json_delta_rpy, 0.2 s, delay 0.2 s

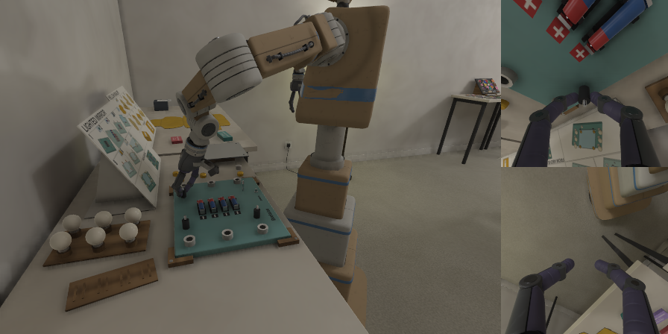R 238 -385 171, 0 0 -100, 31 95 0, 29, tips 0 -23 146, 0 23 147. L 365 411 46, 37 0 -93, 1 100 0, 14, tips 0 15 146, 0 -16 147. Base. Camera -105 970 425, 37 -84 -39, -91 -41 1

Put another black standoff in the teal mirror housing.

{"right": {"position": {"x": -0.4, "y": 0.3, "z": 0.2}}, "left": {"position": {"x": 3.6, "y": -29.3, "z": 17.1}, "rotation": {"roll": -0.2, "pitch": 4.2, "yaw": -1.2}, "grip": 0.24, "thumb": {"thumb_x": 0.0, "thumb_y": 2.0, "thumb_z": 0.0}, "index": {"index_x": 0.0, "index_y": -1.5, "index_z": -0.1}}}
